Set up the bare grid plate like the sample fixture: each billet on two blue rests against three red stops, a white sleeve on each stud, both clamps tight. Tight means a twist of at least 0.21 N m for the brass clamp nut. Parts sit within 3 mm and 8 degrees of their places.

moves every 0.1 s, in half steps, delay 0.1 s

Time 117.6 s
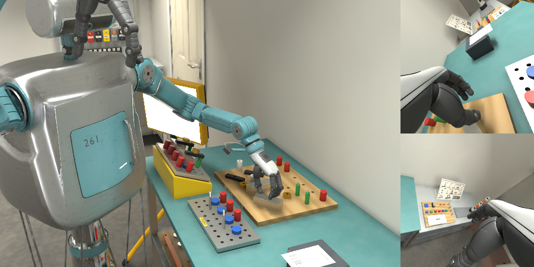C522 R463528398500600500584500445096t515488623i521606624m504606625e399536399 L554668539502600499426502567031t515476624i524430625m507430625e486619609

L578496527500464500500
L578496527502464501500
L580494528503464499500
L578494527501464498500
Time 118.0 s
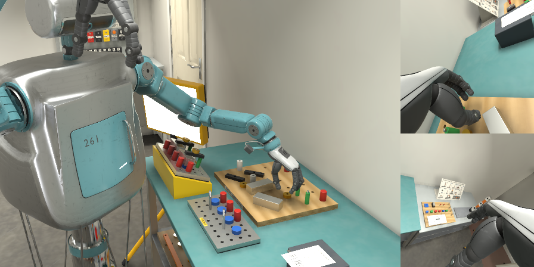C522 R463528398500600500584500445096t515488623i521606624m504606625e399536399 L571667545501600499410501544031t515476624i524430625m507430625e492621601

L578496527500464500500
L580496528502466501500
L580498528503466499500
L580500528501464498500
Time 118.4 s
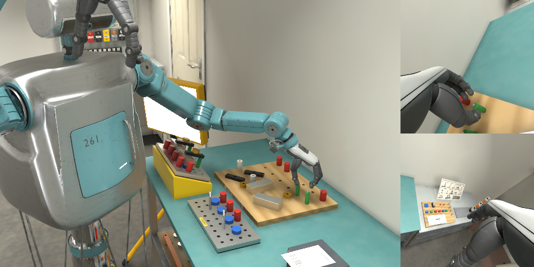C522 R463528398500600500584500445096t515488623i521606624m504606625e399536399 L588666551500600500402500519031t515476624i524430625m507430625e500620590

L578508527500464500500
L571518523502466501500
L548530515503474499500
L524536509502484496500
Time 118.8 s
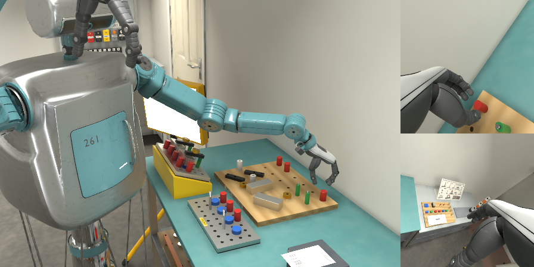C522 R463528397500600500584500445096t515488623i521606624m504606625e399536399 L602670556499600500400499495031t515476624i524430625m507430625e509614576

L509526504501492498500
hold
hold
L500500500501500498500
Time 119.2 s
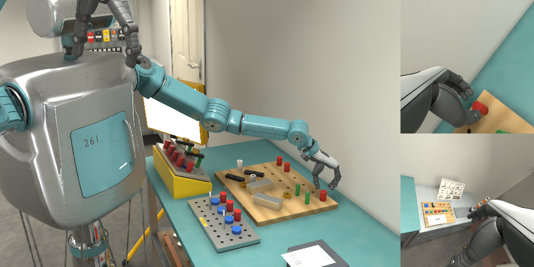C522 R463528398500600500584500445096t515488623i521606624m504606625e399536399 L604673557499600500400499491031t515476624i524430625m507430625e510613573

hold
hold
L499520502t500498500i500503500m500502500
L497536501t500495500i500505500m500504500
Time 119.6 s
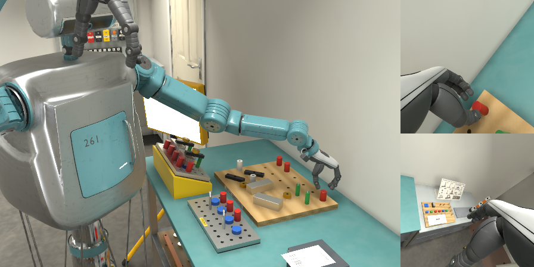C522 R463528398500600500584500445096t515488623i521606624m504606625e399536399 L604675557500600500400500491030t515476624i524431625m507431625e510614572

L498534499i500505500
L501520498t500496500i500506500m500504500
L500510500t500496500i500506500m500504500
Li500506500m500504500
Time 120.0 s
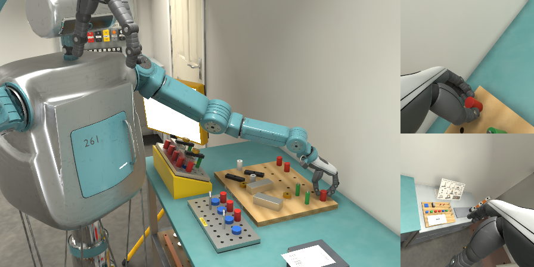C522 R463528397500600500584500445096t515488623i521606624m504606625e399536399 L603680557500600500400500491019t515471624i524437626m507436625e510614570

Lt500501500i500501500m500504500
Lt500499500i500502499m499500500
L500500500t501489497i499506498m500503498
Lt502480494i498510497m500507497
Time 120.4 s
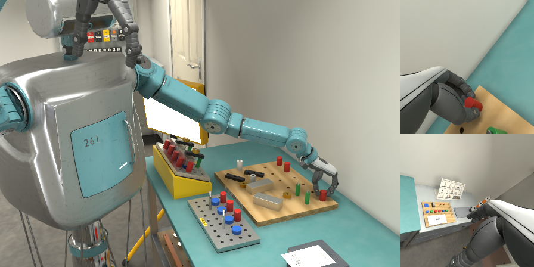C522 R463528398500600500584500445096t515488623i521606624m504606625e399536399 L603680557500600500400500491017t515471624i524439625m506438625e510614570

Lt502477492i498511496m500509496
Li498512496m499510496
L500492500i498513496
L500482500
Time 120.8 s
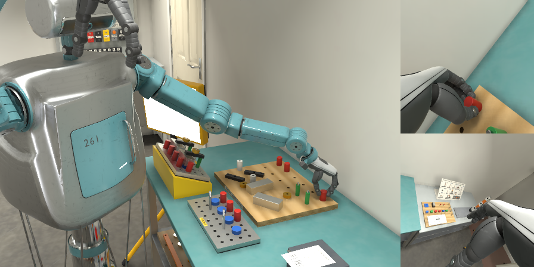C522 R463528398500600500584500445096t515488623i521606624m504606625e399536399 L603680557500600500400500491014t515468624i525440625m506438625e510614570

L500464500500504500500t502484495i497510497m500507497
L496448498500510500500
L481436489500520500500
L462432478500530500500t503482494i498511496m500508497
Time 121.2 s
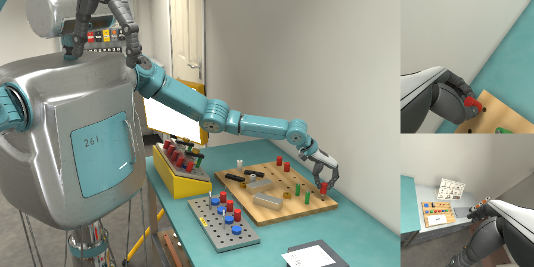C522 R463528398500600500584500445096t515488623i521606624m504606625e399536399 L602669556501600500400501499014t515469624i524440626m506438624e508615577

L442446467499536502500t503479493i498512496m500509497
L431464459499536502500t503477492i498514495m500510496
L423480456499536502500t503476491
L421488455499538502500m499511495
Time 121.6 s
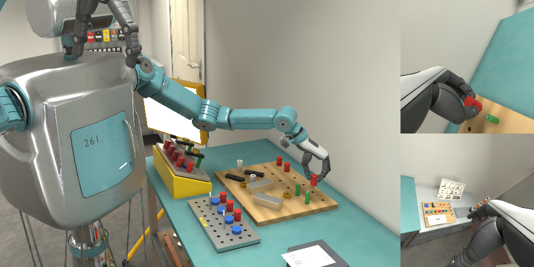C522 R463528398500600500584500445096t515488623i521606624m504606625e399536399 L588660548501600501403501526013t515468624i525440626m506438625e501619589

L420494455499538502500
L420500455499536502500
L420506453499536502500
L422508454499536502500
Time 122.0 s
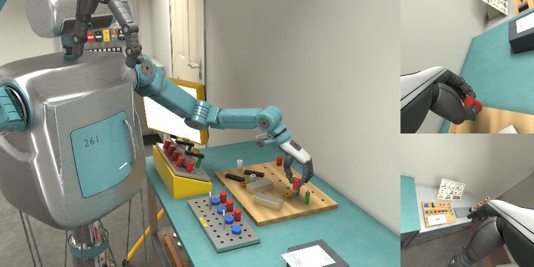C522 R463528398500600500584500445096t515488623i521606624m504606625e399536399 L570660538501600501414500551013t515468624i525440626m505439625e495621597

L422510454499536502500
L420510455499538502500
L421510455499538502500
L421512455499536502500
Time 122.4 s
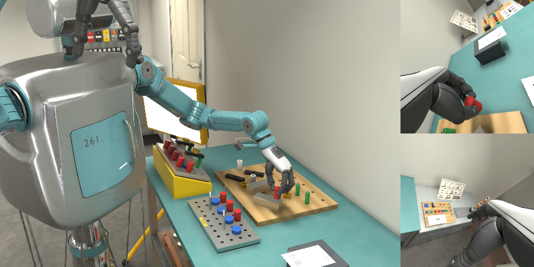C522 R463528398500600500584500445096t515488623i521606624m504606625e399536399 L553662528501600500432500573013t515468624i525440626m505439625e491622600

L424516454499536502500t504476491i496514494
L423522456499536502500t503479493i496513495m500509496
L429532459499536502500t503484495i497511496m501507497
L436542462499534502500
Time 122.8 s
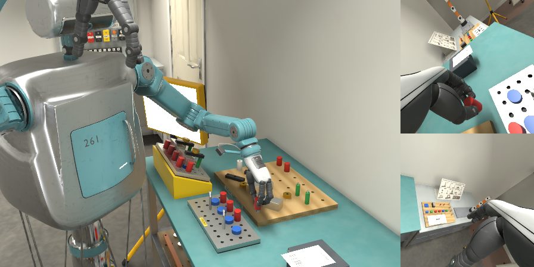C522 R463528398500600500584500445096t515488623i521606624m504606625e399536399 L537667518500600500454500589014t515468624i524440626m505439625e488624600

L458550476500526500500
L481550489500518500500m500506497
L493530497
L498510499
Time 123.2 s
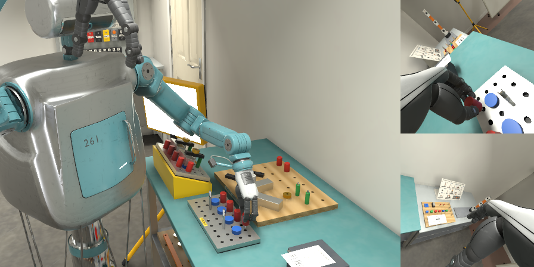C522 R463528398500600500584500445096t515488623i521606624m504606625e399536399 L531676515500600500467500594014t515469624i524440626m506439624e487627598

hold
hold
hold
L502500501498500499500
L502502501
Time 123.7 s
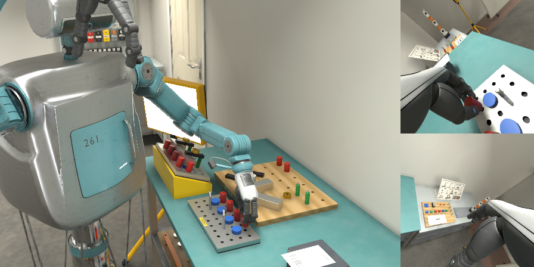C522 R463528398500600500584500445096t515488623i521606624m504606625e399536399 L531676515500600500467500594014t515469624i524440626m506439624e487627599

L500506500
L498510499
L500512500
L500510500
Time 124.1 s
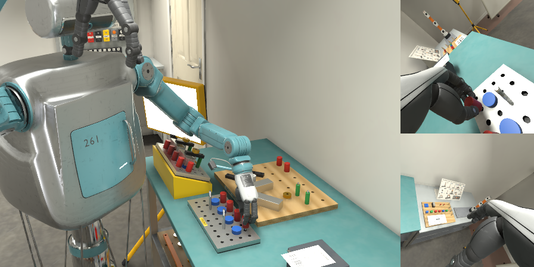C522 R463528398500600500584500445096t515488623i521606624m504606625e399536399 L531678515500600499467501594014t515469624i524440626m506439624e486627598

L500510500
L500510500
L500510500
L500510500
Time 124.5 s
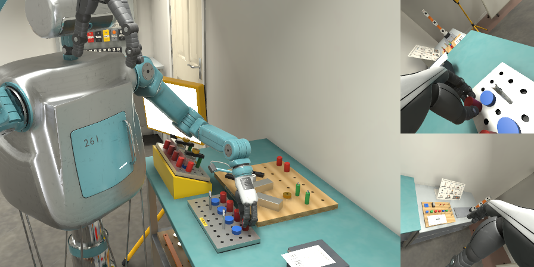C522 R463528398500600500584500445096t515488623i521606624m504606625e399536399 L531680515500600499467501594014t515469624i524440626m506439624e486628598

hold
Lt502481494
Lt503479492i497513495m500508497
Lt503476491i497514494
Lt502481494i498511496m500507498
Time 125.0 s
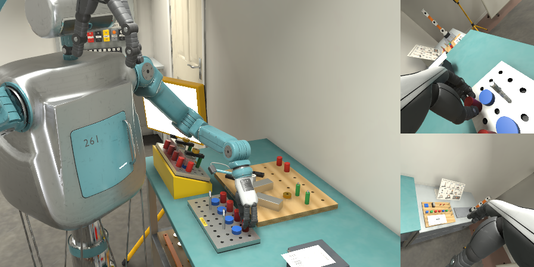C522 R463528398500600500584500445096t515488623i521606624m504606625e399536399 L531681515500600499467501594014t515468624i524440626m506439624e486628598

Lt501494498i499504499m500502499
L500500500t500501500i500499500m500499500
Lt500501500i500499500
Lt500502500i500498500m500498500
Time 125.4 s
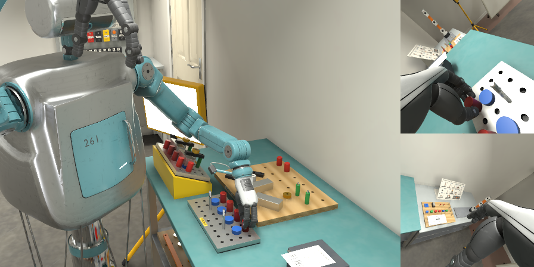C522 R463528397500600500584500445096t515488623i521606624m504606625e399536399 L531681515500600499467501594018t515471624i524438626m507437625e486628598

Lt500502500i500498500m500498500
L500498500t500505500i500493500m500494500
L500494500t500510500i500487499m500488500
L502488501t500515500i500484499m500484500
L504474506500494500500t500517500i500482500m500482501
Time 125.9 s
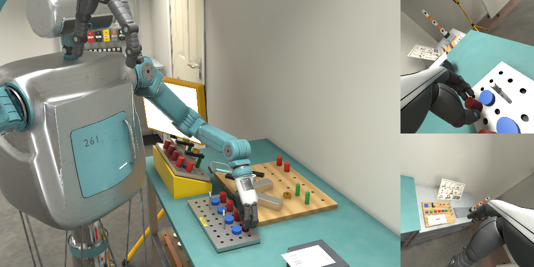C522 R463528398500600500584500445096t515488623i521606624m504606625e399536399 L531679515500600499467501594039t515480624i524426625m507426625e486628598

L509460513500488500500t500518500i500482500m500482500
L524460535500478500500t500518500i500482500m500482500
L537468559500468500500t500517500i499483500m500482500
L546478572500464500500t500515499m500485500
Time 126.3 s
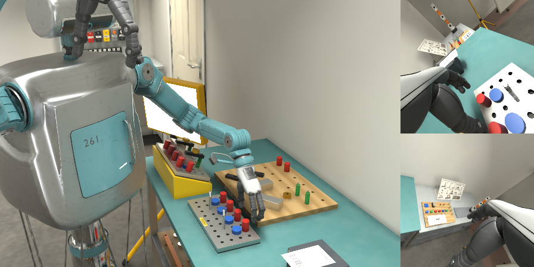C522 R463528397500600500584500445096t515488623i521606624m504606625e399536399 L536671522501600499452501588084t515503625i524403626m507403625e485624604

L549486575500464500500i499494500m500491500
L549494575500464500500i500496499
L551498576502464501500
L551504576502464501500
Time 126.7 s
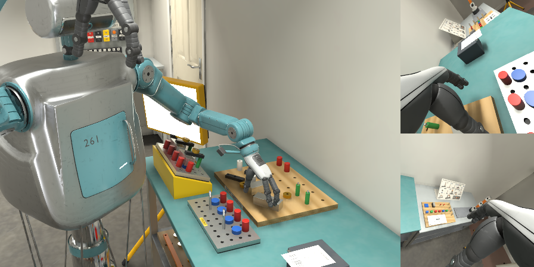C522 R463528398500600500584500445096t515488623i521606624m504606625e399536399 L547670539500600500430500571096t515511623i524396625m507394625e483620611

L545512569500464500500
L531528547500472500500
L517536525502484501500
L507524510503492499500
